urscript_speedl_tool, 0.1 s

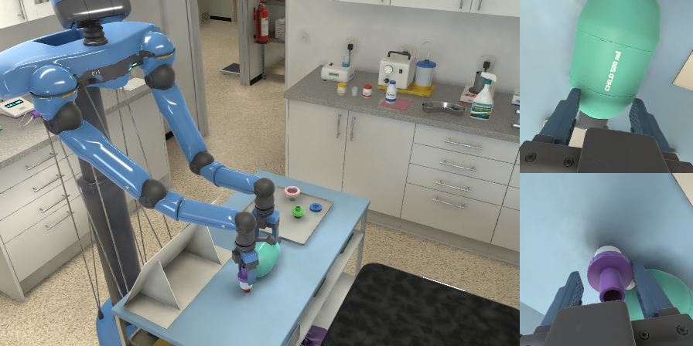R -68 1142 1189, 0 100 1, -45 -1 90, 64. L -2 1121 1355, 1 100 0, -93 1 36, 64. Base. Camera 1222, -1 52 85, 100 2 0

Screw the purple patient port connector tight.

speedl(in_tool([0.002, 0.002, -0.031, 0.00, 0.00, 0.00]), a=5) # right
rq_move(81) # right
speedl(in_tool([-0.002, 0.007, -0.021, 0.00, 0.00, 0.00]), a=5) # left
rq_move(81) # left
set_base([0.000, 0.000, 0.00])
